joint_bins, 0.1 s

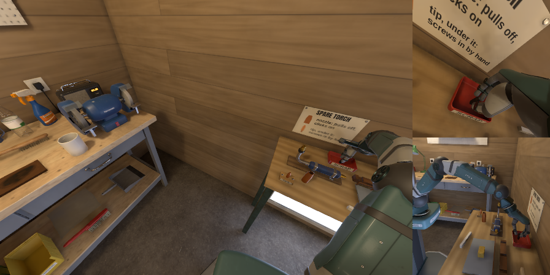R joints 23 39 73 31 0, 709 -263 43, 0 0 -100, 92 -40 0, 12, tips 15 33 124, 24 60 125, 7 60 125. Torso joints 473. Base. Camera 18 206 583, 69 29 -66, 39 -92 0

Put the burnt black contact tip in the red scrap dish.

127 121 129 133 128 88 128 129 128 127 128 128 128 127 128 128 128 128 128
